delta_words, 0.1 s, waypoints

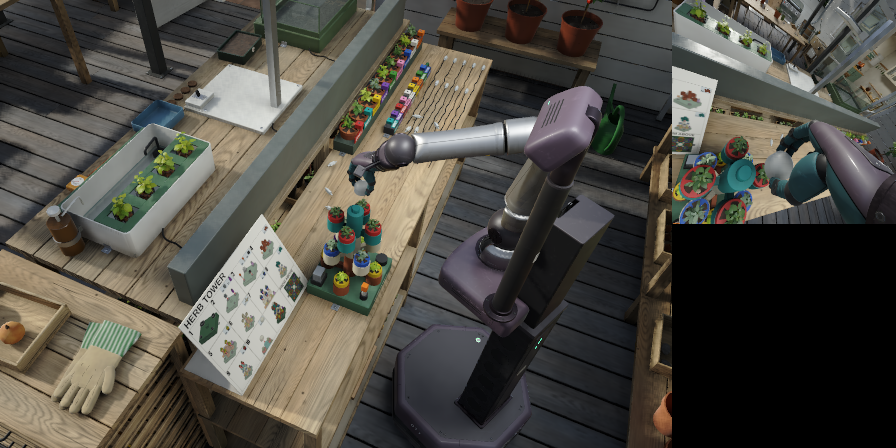R 99 1066 1068, 0 100 0, -58 0 81, 33, tips 15 21 124, 24 69 125, 7 70 125, -11 43 56, -22 42 51. Base. Camera 1461, 2 75 66, 100 -3 0

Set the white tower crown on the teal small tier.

R left 15 down 16 near 38 tipaway 0 close 15t502516496i499491498m500491496r500500500l501498501 B500499500
